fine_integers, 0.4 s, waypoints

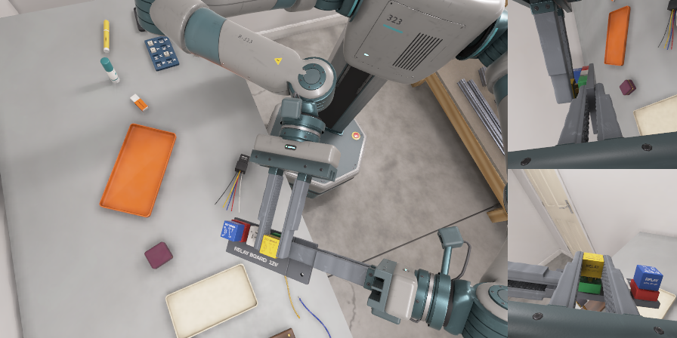R 745 -188 1236, 96 9 -27, -5 -87 -49, 27. L 737 -142 1216, -6 -87 -49, -29 48 -83, 10. Camera 799 -249 1701, -33 -1 -95, -32 94 10
74515,-18819,123564,-21936,4820,-16196,2695,73709,-14211,121575,3295,-25299,14740,965

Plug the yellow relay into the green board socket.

74327,-18427,122958,-22036,4744,-16018,0,73833,-14540,122151,3337,-25077,15158,6
